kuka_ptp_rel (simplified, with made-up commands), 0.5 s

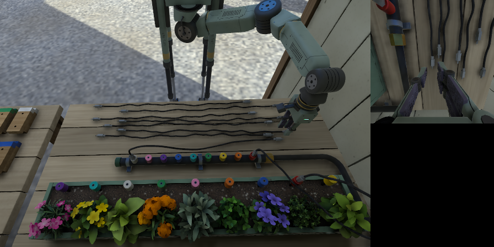R joints -68 110 101 66 67 89 96, 740 364 93, 0 0 -100, -100 2 0, 24. Torso joints 596. Base. Camera 1123 -18 716, -56 -1 -83, 1 100 -2

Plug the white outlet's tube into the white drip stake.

PTP_REL {A1 1.09, A2 -5.18, A3 2.79, A4 -1.79, A5 3.24, A6 -3.97, A7 1.73}
